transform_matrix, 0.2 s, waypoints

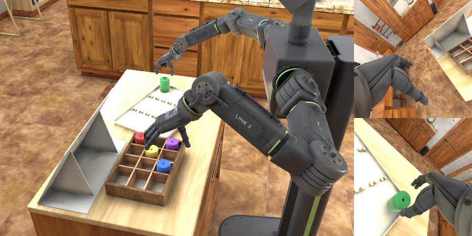R 543 -572 869, 0 0 -100, 99 -17 0, 64, tips 12 1 104, 20 78 105, 6 78 105, -8 34 55, -18 33 50. L 422 400 1192, 0 1 -100, -100 0 0, 81, tips 13 10 103, 18 -89 104, 3 -90 105, -11 -90 102, -24 -88 86. Base. Camera 341 1166 1809, 6 -82 -57, -100 -9 1
right matrix: 0.165 0.986 0.001 0.543 0.986 -0.165 0.001 -0.572 0.001 0.001 -1.000 0.869; gripper: 0.064; thumb: 0.012 0.001 0.104; index: 0.020 0.078 0.105; middle: 0.006 0.078 0.105; ring: -0.008 0.034 0.055; little: -0.018 0.033 0.050
left matrix: -0.001 -1.000 -0.002 0.422 -1.000 0.001 0.006 0.400 -0.006 0.002 -1.000 1.192; gripper: 0.081; thumb: 0.013 0.010 0.103; index: 0.018 -0.089 0.104; middle: 0.003 -0.090 0.105; ring: -0.011 -0.090 0.102; little: -0.024 -0.088 0.086
base: 0.000 0.000 0.000

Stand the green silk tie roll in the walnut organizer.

right matrix: 0.165 0.986 0.001 0.543 0.986 -0.165 0.001 -0.571 0.001 0.001 -1.000 0.869; thumb: 0.013 0.001 0.104; ring: -0.008 0.034 0.056
left matrix: -0.001 -1.000 -0.002 0.422 -1.000 0.001 0.005 0.400 -0.005 0.002 -1.000 1.192
